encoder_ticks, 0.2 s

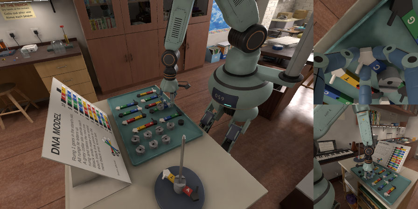R joints 28 27 132 31 11 -62, 290 -175 37, 4 -1 -100, 100 7 4, 19, tips 0 -17 146, 17 9 146, -14 7 146. Torso joints 215. Base. Camera 754 290 520, -51 -62 -60, -75 66 -5
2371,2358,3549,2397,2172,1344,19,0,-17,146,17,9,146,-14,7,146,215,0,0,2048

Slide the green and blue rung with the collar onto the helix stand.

2372,2344,3551,2364,2185,1376,4,0,-10,143,6,3,141,-5,4,141,215,0,0,2048
